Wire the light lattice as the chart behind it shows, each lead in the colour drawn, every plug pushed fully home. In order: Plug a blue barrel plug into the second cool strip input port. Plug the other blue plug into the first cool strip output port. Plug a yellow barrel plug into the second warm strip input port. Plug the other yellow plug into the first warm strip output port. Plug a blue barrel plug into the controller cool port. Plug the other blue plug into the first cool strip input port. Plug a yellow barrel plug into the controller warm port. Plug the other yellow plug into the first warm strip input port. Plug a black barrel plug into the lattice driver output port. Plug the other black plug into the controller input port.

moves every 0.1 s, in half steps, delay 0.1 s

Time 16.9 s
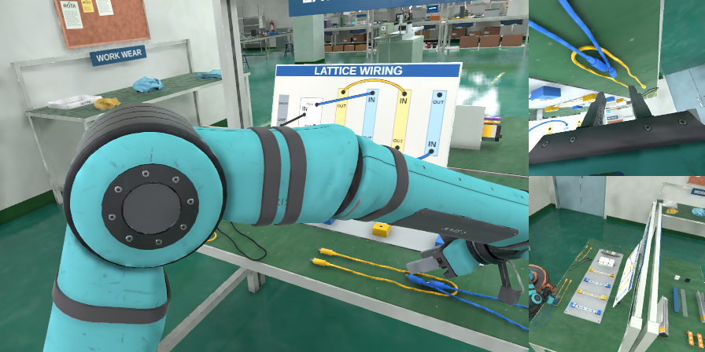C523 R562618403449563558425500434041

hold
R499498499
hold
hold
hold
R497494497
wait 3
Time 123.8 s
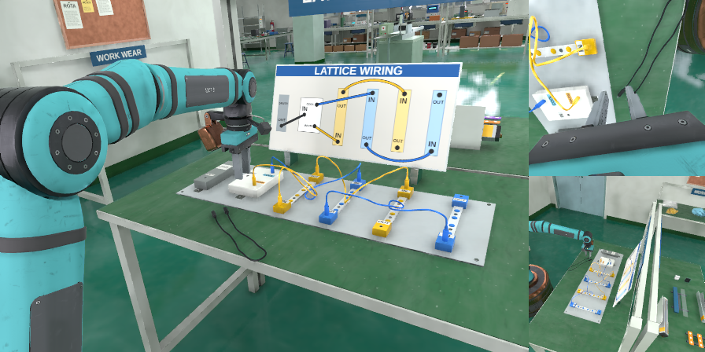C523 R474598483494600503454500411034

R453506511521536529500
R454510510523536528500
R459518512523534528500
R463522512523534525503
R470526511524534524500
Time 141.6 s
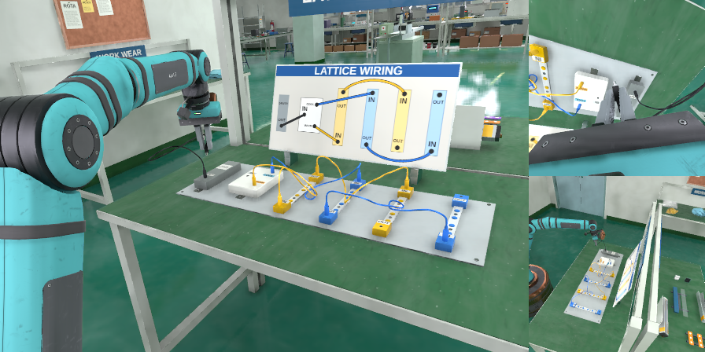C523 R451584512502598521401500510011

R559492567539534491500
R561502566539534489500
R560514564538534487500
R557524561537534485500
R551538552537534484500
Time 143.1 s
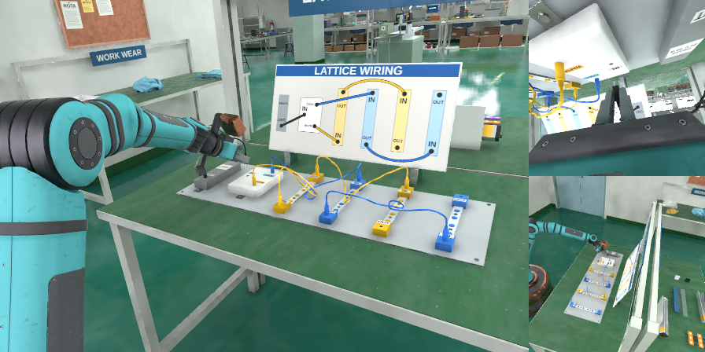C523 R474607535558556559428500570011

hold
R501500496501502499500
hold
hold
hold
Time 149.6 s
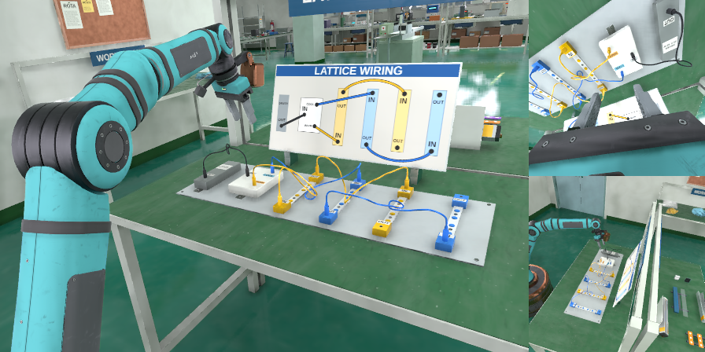C523 R479570518525594524431500573059

done
